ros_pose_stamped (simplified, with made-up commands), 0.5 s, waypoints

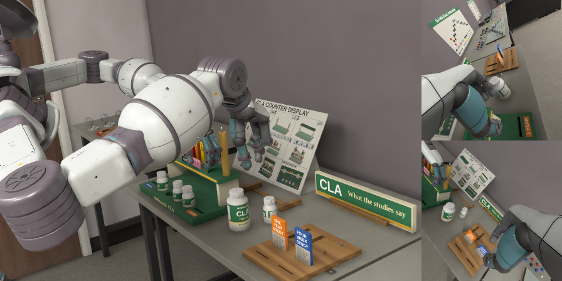R 522 -548 335, 0 0 -100, 94 35 0, 15, tips 22 34 153, 23 83 155, 9 54 93. L 607 -122 202, -2 0 -100, -39 92 1, 56, tips 21 -19 153, 33 -96 154, 9 -96 154. Base. Camera -135 -1506 744, 47 83 -29, 85 -52 -10
right_pose: {position: {x: 0.5225, y: -0.5481, z: 0.3351}, orientation: {x: 0.572, y: 0.820, z: 0.001, w: 0.002}}
right_gripper: {position: 0.0146}
right_thumb: {thumb_x: 0.0217, thumb_y: 0.0336, thumb_z: 0.1532}
right_index: {index_x: 0.0233, index_y: 0.0829, index_z: 0.1552}
right_middle: {middle_x: 0.0086, middle_y: 0.0542, middle_z: 0.0928}
left_pose: {position: {x: 0.6075, y: -0.1220, z: 0.2018}, orientation: {x: 0.197, y: -0.980, z: -0.001, w: 0.011}}
left_gripper: {position: 0.0565}
left_thumb: {thumb_x: 0.0208, thumb_y: -0.0194, thumb_z: 0.1529}
left_index: {index_x: 0.0333, index_y: -0.0962, index_z: 0.1542}
left_middle: {middle_x: 0.0088, middle_y: -0.0963, middle_z: 0.1541}
base: {forward: 0.0000, left: 0.0000, turn_left: 0.000}

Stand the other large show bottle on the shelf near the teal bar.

right_pose: {position: {x: 0.5181, y: -0.5635, z: 0.3313}, orientation: {x: 0.572, y: 0.820, z: -0.001, w: 0.002}}
right_thumb: {thumb_x: 0.0216, thumb_y: 0.0337, thumb_z: 0.1532}
right_index: {index_x: 0.0233, index_y: 0.0828, index_z: 0.1552}
right_middle: {middle_x: 0.0088, middle_y: 0.0541, middle_z: 0.0926}
left_pose: {position: {x: 0.6231, y: -0.1742, z: 0.2072}, orientation: {x: 0.547, y: -0.837, z: 0.004, w: 0.003}}
left_thumb: {thumb_x: 0.0209, thumb_y: -0.0190, thumb_z: 0.1529}
